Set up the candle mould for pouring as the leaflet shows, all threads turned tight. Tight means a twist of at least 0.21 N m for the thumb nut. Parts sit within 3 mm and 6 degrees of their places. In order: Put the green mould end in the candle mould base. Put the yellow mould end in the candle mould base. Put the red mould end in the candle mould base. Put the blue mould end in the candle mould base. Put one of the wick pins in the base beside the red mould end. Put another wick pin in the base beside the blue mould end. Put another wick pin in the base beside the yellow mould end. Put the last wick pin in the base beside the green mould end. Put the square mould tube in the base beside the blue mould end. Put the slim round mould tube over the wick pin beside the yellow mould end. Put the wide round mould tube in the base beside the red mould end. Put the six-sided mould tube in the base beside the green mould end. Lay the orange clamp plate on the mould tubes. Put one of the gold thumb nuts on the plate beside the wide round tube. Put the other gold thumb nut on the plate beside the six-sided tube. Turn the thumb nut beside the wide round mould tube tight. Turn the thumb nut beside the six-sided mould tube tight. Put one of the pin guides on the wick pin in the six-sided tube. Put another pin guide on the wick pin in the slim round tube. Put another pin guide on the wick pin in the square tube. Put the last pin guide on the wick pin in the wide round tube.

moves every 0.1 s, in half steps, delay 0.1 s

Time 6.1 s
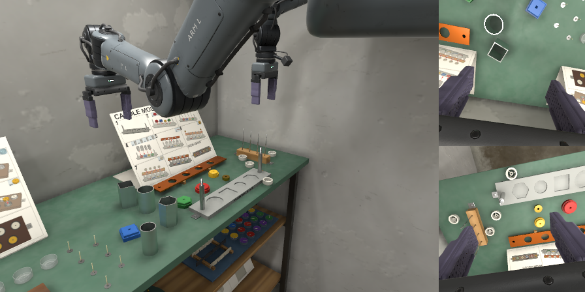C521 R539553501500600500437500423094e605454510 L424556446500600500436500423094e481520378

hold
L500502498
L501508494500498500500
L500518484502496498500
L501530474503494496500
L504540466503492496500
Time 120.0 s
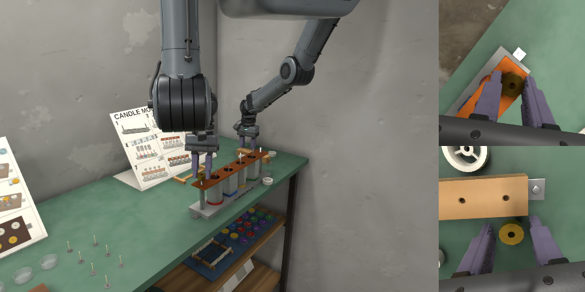C521 R535630573500600500415500553046e567527503 L486600446497598480401500517028e483526372

hold
hold
hold
R500500502500500500479 L502500502500500500510
L502500502500500500509
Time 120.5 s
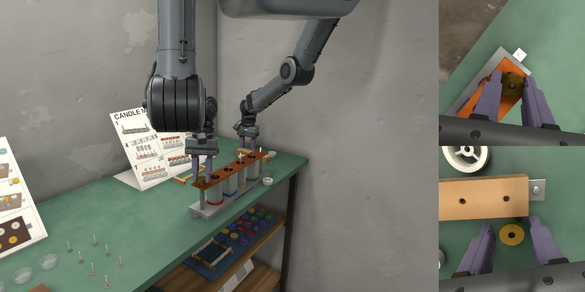C521 R535630573500600500415500553046e567527503 L486602446497598480401500517028e481527373

R502498502
R502498500
hold
hold
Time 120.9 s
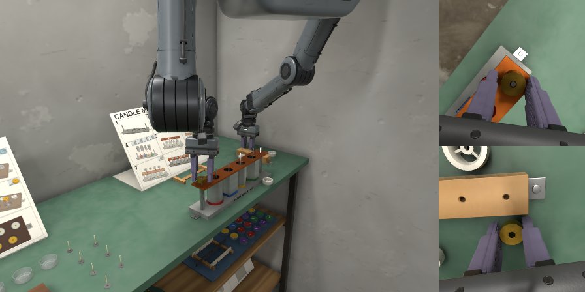C521 R535629573500600500415500553029e567527503 L487602446497598480401500517037e481527373

R500486500500500500495 L500486500500496500500
R500460498 L500464500500492500500
R502436482500488500500 L502462498502478500500
R501418460500470500500 L502478500504456501500
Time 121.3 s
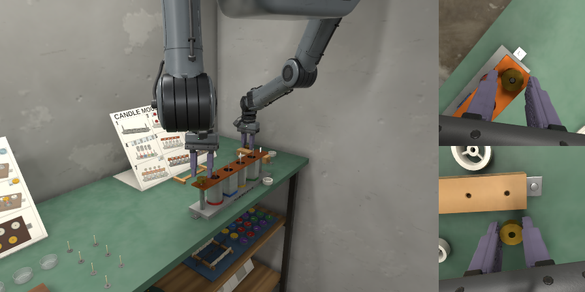C521 R535623573500600500414500552028e568529500 L487597446498598481401500511037e485526372

R503422432500454500500 L502492500504442501500
R506442408498442500500 L504494501506436501500
R508460394498438498500 L502494500506434503500
R506468392500438500500 L502496502506436503500
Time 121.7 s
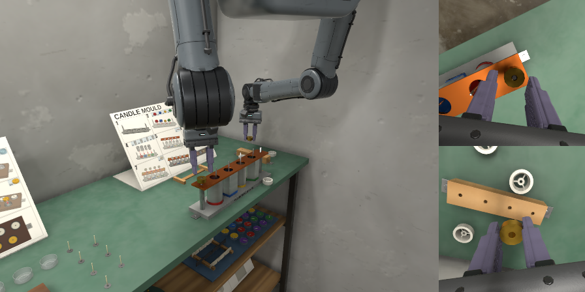C521 R536608557500600500402500518028e579534482 L487595446505599485406500467037e492523369

R506468394498436500500 L500496502506438503500
R508468394498436500500 L500496502504442503500
R508468394498438500500 L500496502503448504500
R506468392500442500500 L500496502503454504500
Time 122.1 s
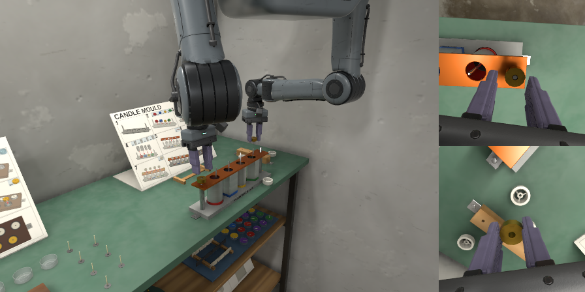C521 R537601533500600500405500470028e592535465 L487594447509599492430500428037e495521365

R505474404500452500500 L500496500504460503500
R506486428498466500500 L502498500502464502500
R504494458498480500500 L500498502502468502500
R498498482 L496498501502474502500
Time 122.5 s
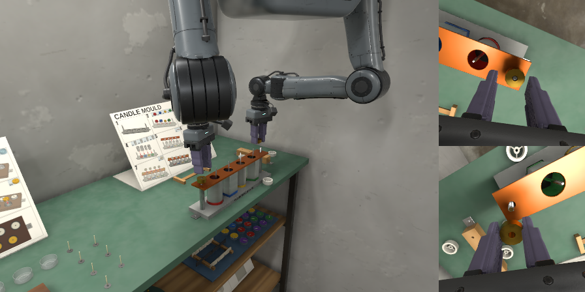C521 R538596515500600500419500441028e604531455 L487593447508600496455500411037e492519362

L500498500500478502500
R500500502 L500498500500480502500
L500498500502480502500
L500500500502482502500
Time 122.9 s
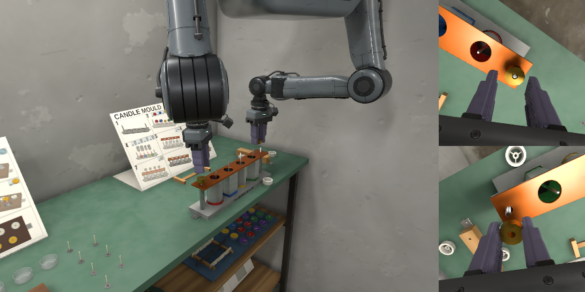C521 R538596514500600500420500440028e606531454 L487593447507600498471500404037e490518360

L498500500500486502500
L500500500500488500500
L500500500500486500500
L500498500500486502500
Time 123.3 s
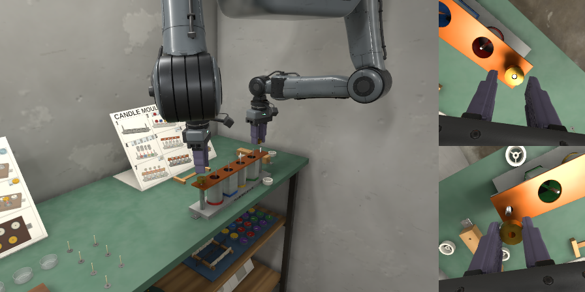C521 R538596514500600500420500440028e606531454 L487593447507600499483500402037e487518359

L498498500500486502503
L498500500500486502500
L502502498500486500500
L498500500502486500500
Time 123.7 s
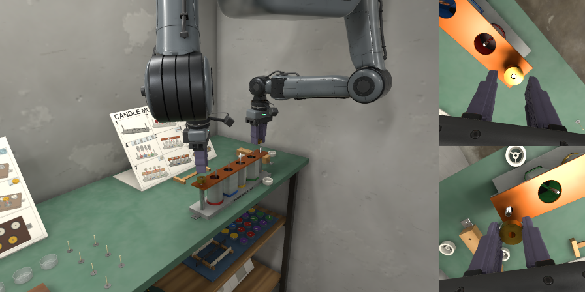C521 R538596514500600500420500440028e606531454 L487593447505600499493500400040e485518359

L500500498500486502500
L500500498500486502500
L498502500500484502500
L500502498500482502500
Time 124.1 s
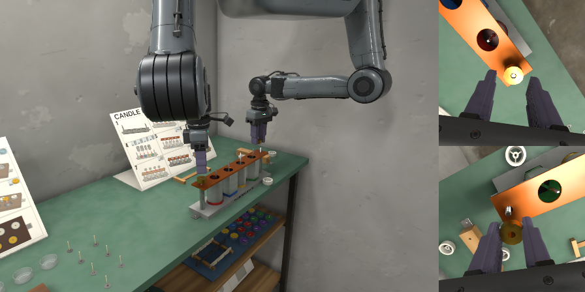C521 R538596514500600500420500440028e606531454 L487593446505600500505500400040e482517358

L498502500500480502500
L500502500500478502500
L500502500500476502500
L498502500500474502500
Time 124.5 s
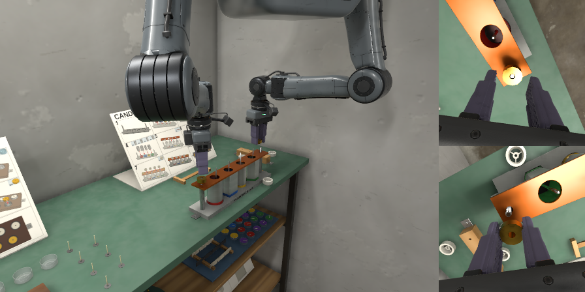C521 R538596514500600500420500440028e606531454 L487593446503600500521500402040e478518358

L500502500500468502500
L500504498499464504500
L498506498499466504500
L498512500498472502500
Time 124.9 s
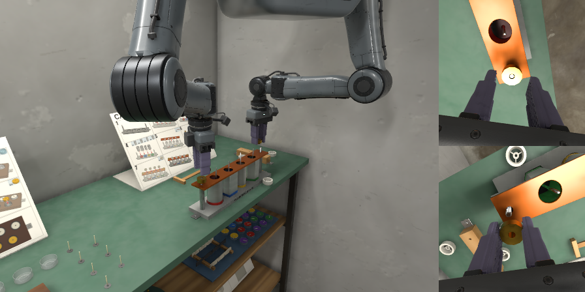C521 R538596514500600500420500440028e606531454 L486594446500600501544500410040e473518359

L500512500498482500500
L502504500500492500500
hold
L498500500
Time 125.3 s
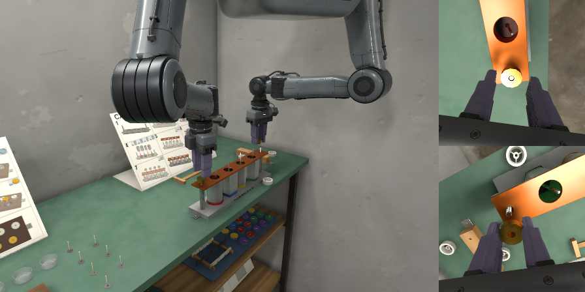C521 R538596514500600500420500440028e606531454 L487596446500600500555500416040e473519360

hold
R505502495 L500506500500510500500
R514506486 L498516500500526500500
R517512482 L500526500500532500500e508500499
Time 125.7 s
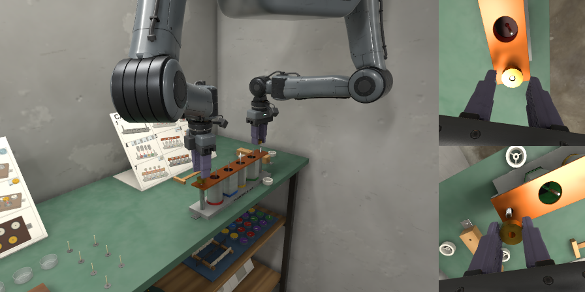C521 R539597513500600500420500440028e606531454 L486597446500600500550500413040e473519360

R510520489 L502532500500526500500e506502501
R500524498 L498526500500516500500e508502503
R500524502 Le508500501
R500520500 L500502498
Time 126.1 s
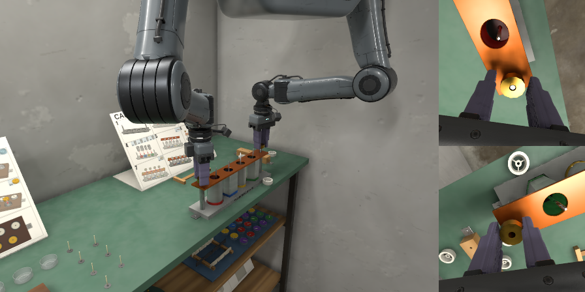C521 R541601511500600500420500440029e609530454 L486603446500600500535500406040e475519361

R500508502502500500500 L498500500
hold
R500500500
hold
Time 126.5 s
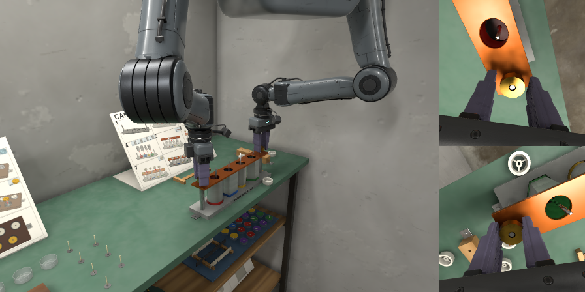C521 R541603511500600500420500440028e609530455 L486603446500600500535500406040e476519361

L500500500500500500484
hold
hold
hold
hold
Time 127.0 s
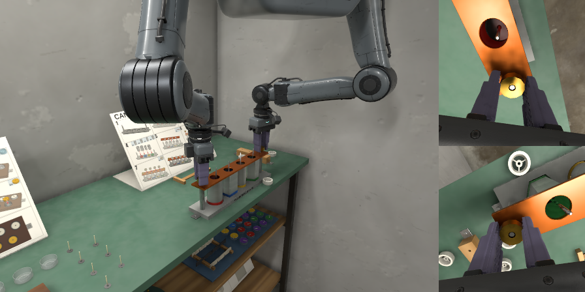C521 R541603511500600500420500440028e609530455 L486603446500600500535500406030e476519361

hold
L500500502500500500493
L500500502500500500504
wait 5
R500500500500520500500 L500500502500534500500
R498500500500540500500 L500500502500568500500
R498500500500550500500 L500500502500592500500
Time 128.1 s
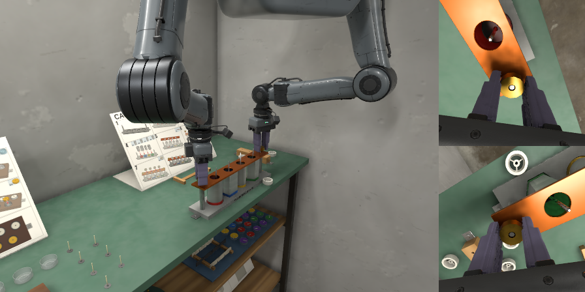C521 R541603511500600500414500449028e609530455 L486603446500600500518500402030e475519361

R500500500500554500500 L500500502500608500500
R500500500502560500500 L500500502500616500500
R500500500502566500500 L500500502500616500500e453504516
R500500500500570500500 L500500500500616500500
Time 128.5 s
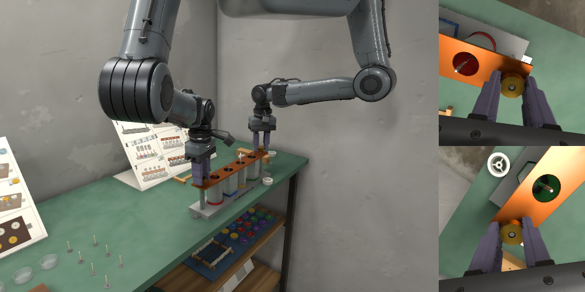C521 R541603511500600501401500490028e609530454 L486603446500600500441500419030e468519362

R500500500500570500500 L500500500500616500500
R500500500500568502500 L500500500500618500500
R500500500500568502500 L500500500500616500500e440504538
R500500500500568500500 L500500500500616500500
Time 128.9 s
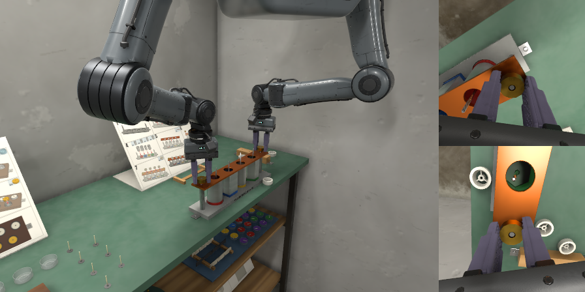C521 R541603511500600500409500542028e607530453 L486603446500600500400500494030e458520367

R500500500500568500500 L500500500500616500500
R500500500500568500500 L500500500500616500500
R500500500500568500500 L500500500500616500500
R500500500502566500500 L498500500500616500500
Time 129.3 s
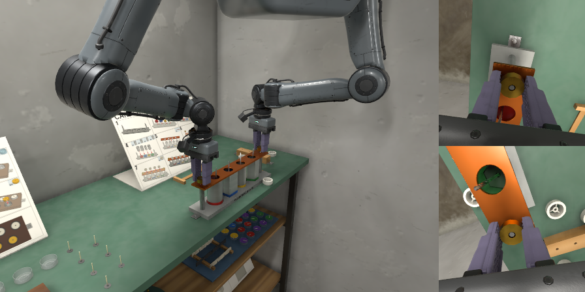C521 R540603511501600500442500582028e605531454 L486603446500600500431500572030e444520378

R500500498502564500500e492502497 L498500500500616500500
R500500498500560502500 L498500500500616500500
R500500498500556502500 L498500502500616500500
R500500498500552500500 L498500502500616500500
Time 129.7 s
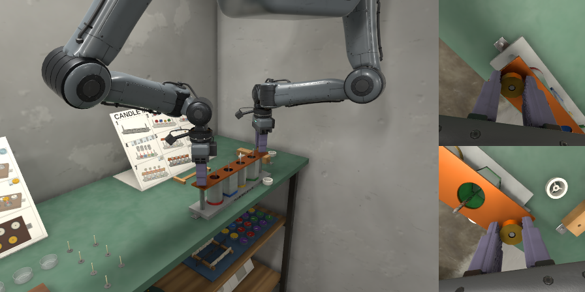C521 R540603511500600500487500599028e602531453 L486603446500600500511500599030e432518390

R500500498500548500510 L498500502500608500510
R500500498500528500508 L498500502500568500506
R500500498500508500500
L498500502500504500500
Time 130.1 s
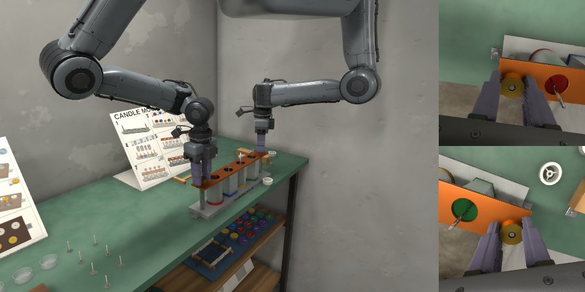C521 R540603511500600500515500599031e599532453 L486603446500600500567500574030e426515399

R500500500
hold
R500500500500494500500 L500500500500496500500
R500500500500466500500 L500500500500470500500
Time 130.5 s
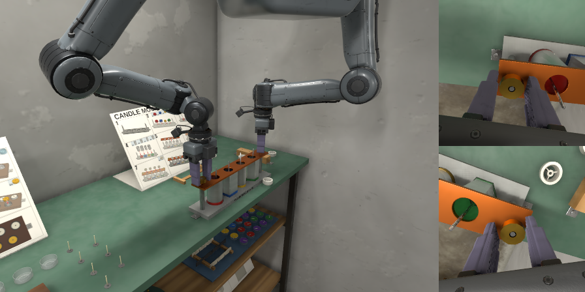C521 R540603511500600500515500599036e599532453 L486603446500600500568500574036e426515399

R500500500500434500500 L500500500500442500500
R502500500500410500500 L502500498500420500500
R500500500500394500500 L502500498500408500500
R500500500500386500500 L500500498500402500500
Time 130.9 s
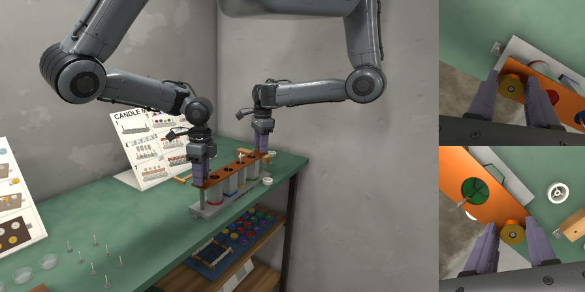C521 R541603511500600500461500592036e603531453 L486603446500600500525500597036e429516394

R500500500500386500500 L500500500500398500500
R500500500500386500500 L500500502500398502500
R500500500500386500500 L502500500500398502500
R500500502498386500500 L500500500500398500500
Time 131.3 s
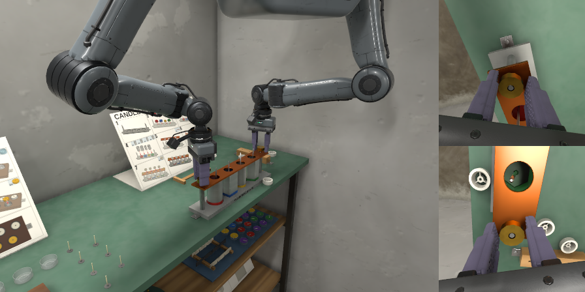C521 R541603511500600501404500528036e607530454 L486603446500600500450500587036e437519385

R500500500498386500500 L500500500500398500500
R498500500500386500500 L500500500500398500500
R502500500500386500500 L500500500500400500500
R500500500500386500500 L500498502500400502500
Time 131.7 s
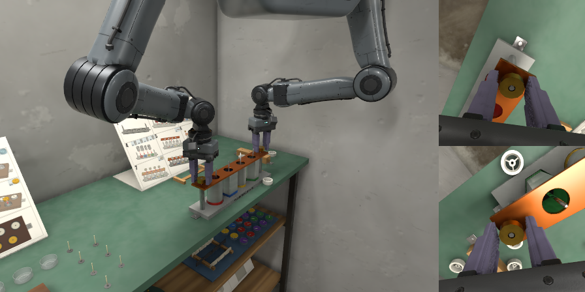C521 R541603511500600501417501444036e609530455 L486603446501600499403501526036e450521374

R498500500498386500500 L500498502502398502500
R500500502498386500500 L500500500502400500500
R498500500500386500500 L498500500502400500500
R500500500500386500500e498508534 L502500500500400500500
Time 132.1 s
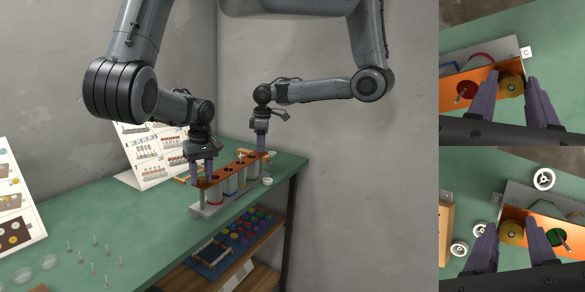C521 R540603511500600500490500400036e609531457 L486603446500600500413500451036e461520366

R502500500500386498500 L500498502500400500500
R500498502500388498500 L500498502500398500500e524498489
R498500500498386500500 L500500500500398502500
R498502500498386500500 L498500502500400502500
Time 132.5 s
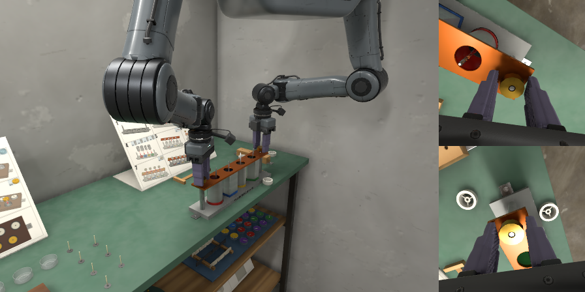C521 R541603511500600501570500429036e609532466 L486603446501600500474500404036e469519362

R500500500498394498488e499502534 L500500500502406500488
R502500500498434498500 L502500500502440500500
R499502496498474500500e498502500 L498500498500478502500
hold
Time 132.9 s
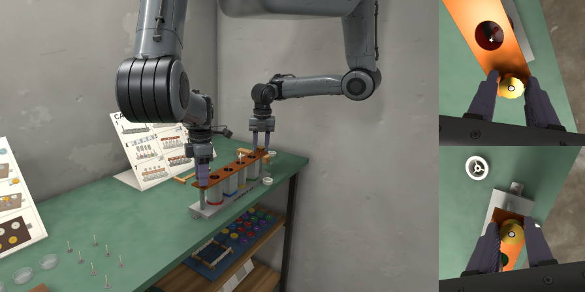C521 R541603511501600500599499484029e609532474 L486603446500600500529500404036e474519361

L500500502500500500500
L500500500
R500500500500502500495
hold
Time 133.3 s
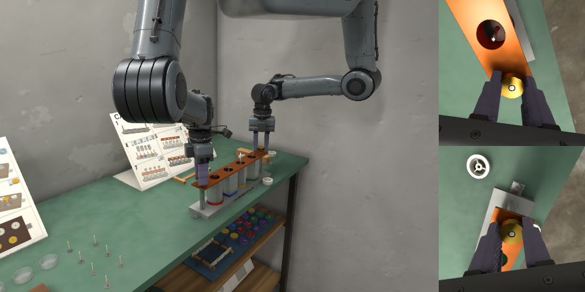C521 R541603511501600500599499485029e609532473 L486603446500600500530500405028e473519361

L500500502500500500495
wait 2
R500500500500534500500 L500500502500530500500
R500500500500570502500 L500500502500562500500
R500500500500592502500 L500500502500582500500
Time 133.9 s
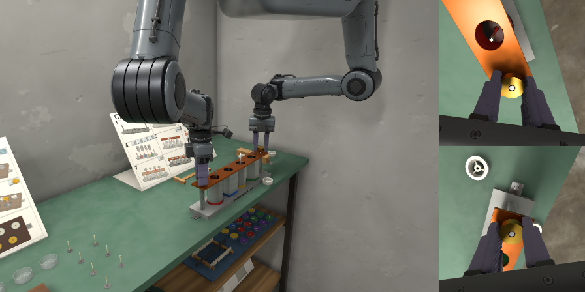C521 R541603511501600500597499475028e608532471 L486603446500600500521500402028e472519361

R500500500500608500500 L500500502500596500500
R500500500500616500500 L500500502500602500500
R500500500502618500500 L500500502500604500500
R500500500502618500500 L500500502500604500500
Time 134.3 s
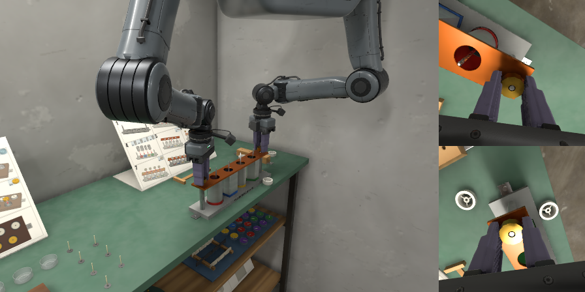C521 R541603511501600500551500414028e608532462 L486603446500600500455500411028e466519363

R500500500502616502500 L500500502500604500500
R500500500502616502500 L500500500500604500500
R500500500500618500500 L500500500500606500500
R500500498500618500500 L500500500500606500500
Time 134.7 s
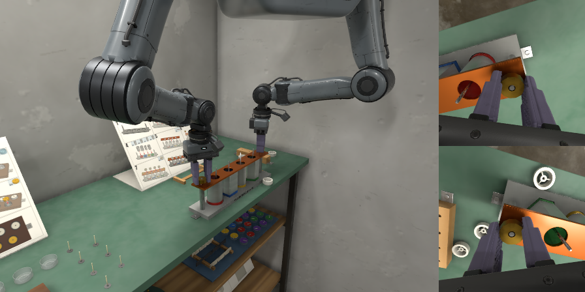C521 R540603511500600500466501406029e609530457 L486603446500600500405500468028e458520367

R500500498500616502500 L500500502500604500500e446504543
R500500498500616502500 L500500502500604500500
R500500498500614500500 L500500502500604500500
R500500498500616500500 L500500502500604500500
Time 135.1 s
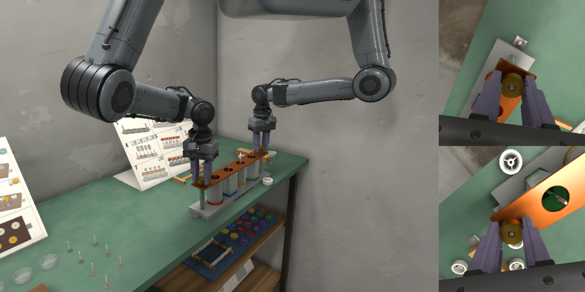C521 R541603511500600500406500466028e609530454 L486603446500600500411500545028e447521375

R500500498500616500500 L500500500500604500500
R500500498500616500500 L498500500500604500500
R498500498502618500500 L498500502500604500500
R498500498502616500500 L498500502500606500500
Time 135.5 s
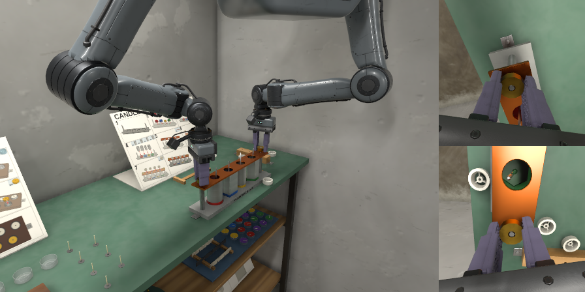C521 R541603511501600500414500551028e606531454 L486603446500600500469500595028e436519386

R498500498500616502500 L498500502500606500500
R498500498500616502500 L498500502500604500500
R498500498502608502510 L498500502500596500510
R498500498500566502508 L498500502500560500508e478488529
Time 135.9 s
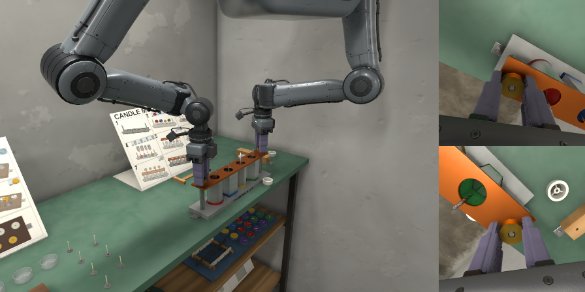C521 R541603511501600500486500599028e600532454 L486603446500600500546500589028e428516396

R498500498500522500500 L498500502500522500500
hold
hold
hold
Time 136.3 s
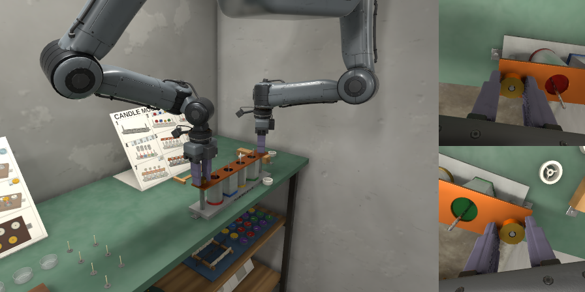C521 R541603511501600500515499599038e597532453 L486603446500600500568500573036e425515400

R500500500500494500500 L502500498500494500500
R500500500500468500500 L502500498500466500500
R500500500500434500500 L500500500500436500500
R502500500500408500500 L500500500500410500500
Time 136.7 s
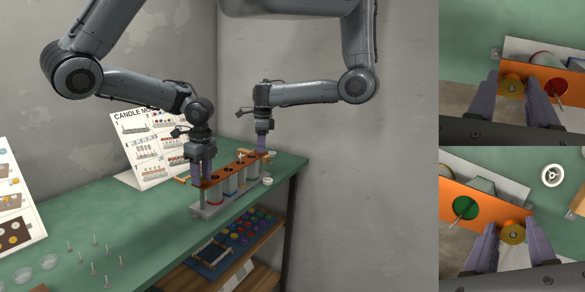C521 R540603511501600500505500600036e598532453 L486603446500600500559500581036e426515399

R500500500498392500500 L500500500500392500500
R500500500498386500500 L500500498500386500500
R500500502500388500500 L500500500500386502500
R502500500500388500500 L500500500500386502500
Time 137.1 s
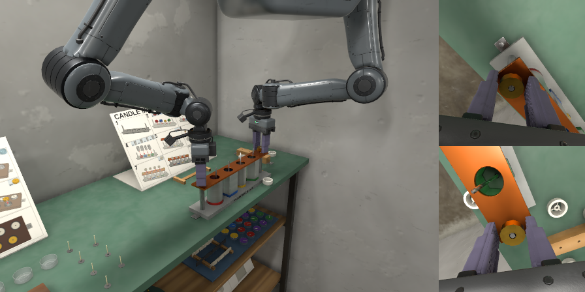C521 R540603511501600500433500574036e604531454 L486603446501600500486500599036e433518389

R502500500500386500500 L502500500500386500500
R498500500498386502500 L500500500502386500500
R498500500498386500500 L500500502502386500500
R498500500500386500500 L500500502500386500500
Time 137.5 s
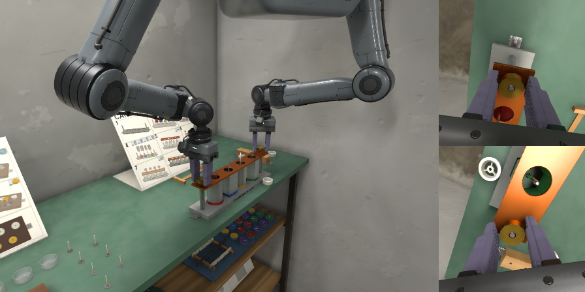C521 R541603511501600500400501496036e608530454 L486603446500600500415500553036e445520377

R502498502500386500500 L502500500500386500500
R502500500498386500500 L500498500500386502500
R498500500500386500500 L498498502500386502500
R498500500500386500500 L500500502500386500500
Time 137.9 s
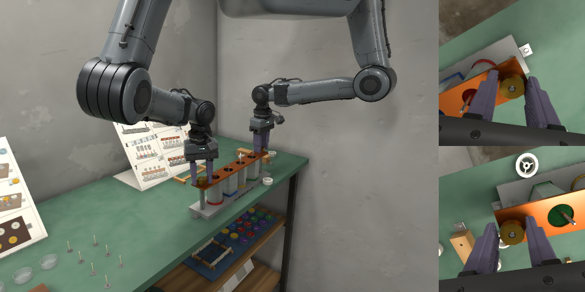C521 R541603511501600500439501420036e609530456 L486603446500600500405500468036e459520367

R500500500498386500500 L500500500502386500500
R500500500498386500500 L500500500502388502500
R498500500500386500500 L498498502500388502500e523498491
R502500502500386500500e497506540 L500500502500386500500
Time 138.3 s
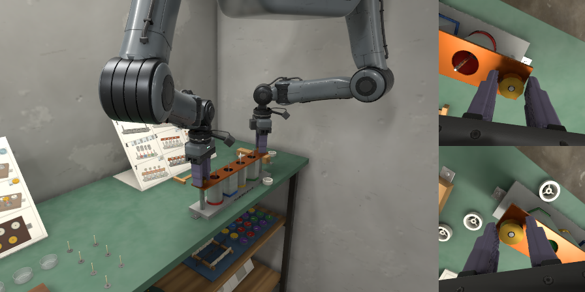C521 R540603511500600500522500403036e609531459 L486603446500600500465500406036e469519362

R500500500500386500500 L500500502502386500500
R500500500500386498500 L500500500500386502500
R500502498498394498488 L500500500500394502488
R498500500498434500500 L500500500500434500500
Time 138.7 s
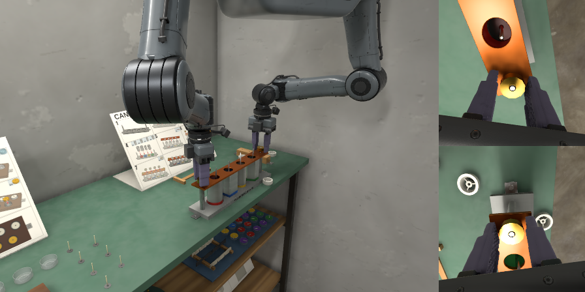C521 R541603511500600501590500455036e610532470 L486603446500600500550500413036e477519361

R500500500498474500500 L498500500500476500500
hold
R498500500
hold
